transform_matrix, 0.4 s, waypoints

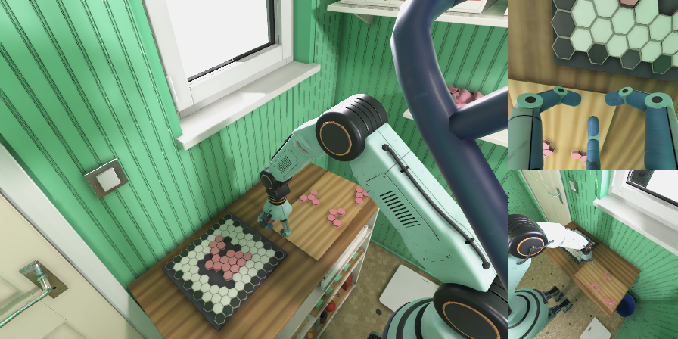R 498 -48 54, 0 1 -100, 94 -35 0, 38, tips 0 -27 132, 23 13 133, -23 14 132. Base. Camera 79 403 872, 57 -50 -65, -71 -69 -9
matrix: 0.348 0.937 -0.003 0.498 0.937 -0.348 0.005 -0.048 0.004 -0.005 -1.000 0.054; gripper: 0.038; thumb: 0.000 -0.027 0.132; index: 0.023 0.013 0.133; middle: -0.023 0.014 0.132
base: 0.000 0.000 0.000

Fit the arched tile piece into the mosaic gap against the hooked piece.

matrix: 0.247 0.969 -0.008 0.439 0.969 -0.247 0.009 -0.187 0.007 -0.010 -1.000 0.053; index: 0.024 0.013 0.133
